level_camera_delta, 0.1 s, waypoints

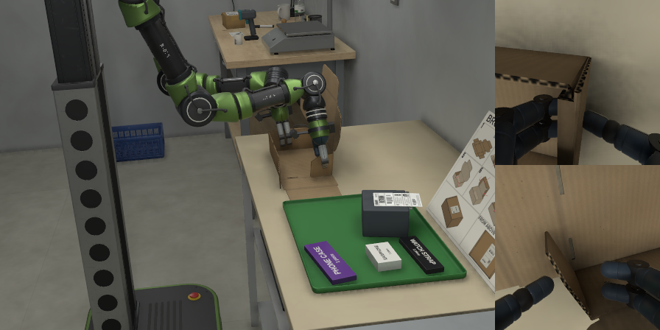R 189 719 1766, 12 96 25, -5 -25 97, 44, tips 0 -31 130, 12 30 130, -12 30 131. L 87 748 1998, 13 98 -15, -8 16 98, 3, tips 0 11 128, 12 -9 130, -12 -9 130. Base. Camera 1589, -2 38 93, 100 5 0

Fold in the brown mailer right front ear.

R494501510499500500500t500500500i500500500m500500500 L494500510499500500497t500485490i500513492m500510494 B500500500
